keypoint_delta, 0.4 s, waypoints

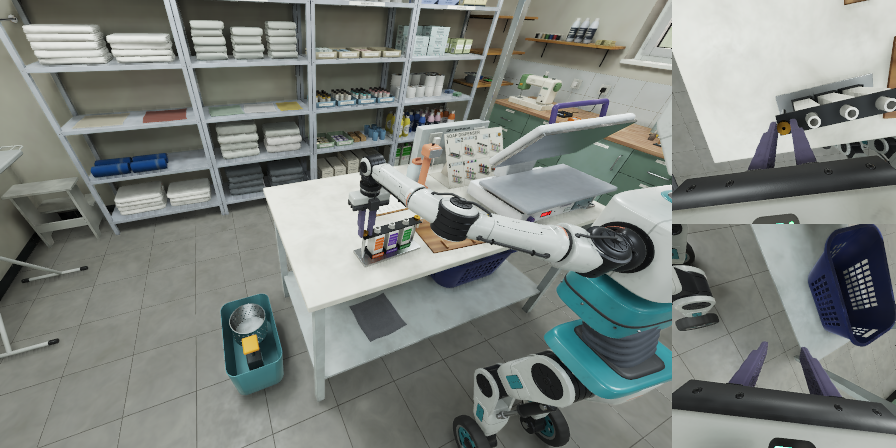R 1112 882 801, -16 93 33, 18 -30 94, 60. L 121 625 769, 0 100 0, 94 0 35, 24. Base. Camera 1610, 2 61 79, 100 -3 0

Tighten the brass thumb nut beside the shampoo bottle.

R500500500 L499500500495500468507500534 B500500500
